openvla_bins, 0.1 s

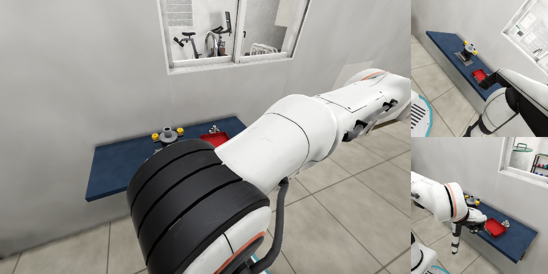R 234 56 553, 0 77 64, -63 -50 60, 136, tips 21 -15 175, 34 146 178, 9 148 178, -14 57 94, -30 55 85. Base. Camera 613, 0 -77 -64

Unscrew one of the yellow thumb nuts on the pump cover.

116 122 134 128 129 129 224 128 132 128 128 124 128 128 124 128 128 128 128 128 128 128 128 128 128
